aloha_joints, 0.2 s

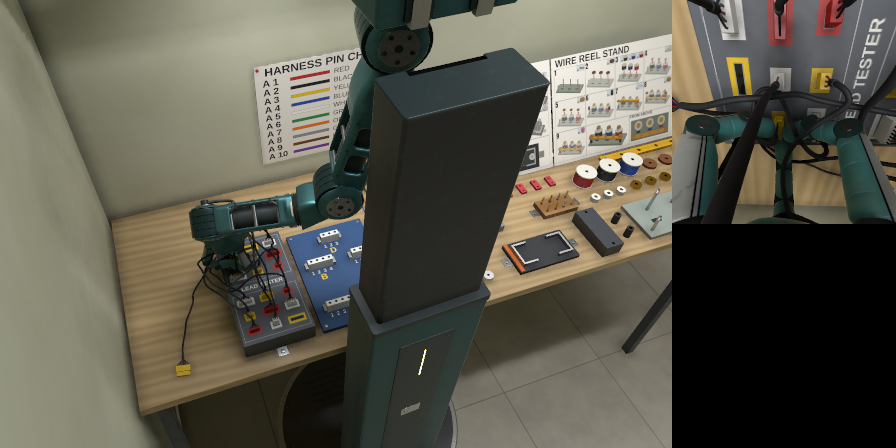R joints -74 7 76 -39 -95 -74, 234 278 832, 1 -1 -100, -85 52 -2, 8, tips 0 -19 137, 7 4 136, -9 5 135. Torso joints 828. Base. Camera -630 385 1924, 61 -26 -75, -38 -93 2
[-1.294, 0.120, 1.330, -0.688, -1.658, -1.290, 0.05, 0.000, -0.019, 0.137, 0.007, 0.004, 0.136, -0.009, 0.005, 0.135, 0.828, 0.000, 0.000, 0.000]

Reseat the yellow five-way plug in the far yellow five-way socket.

[-1.290, 0.125, 1.292, -0.670, -1.631, -1.275, 0.00, 0.000, -0.003, 0.126, -0.011, -0.006, 0.120, 0.007, -0.004, 0.122, 0.827, 0.000, 0.000, 0.000]
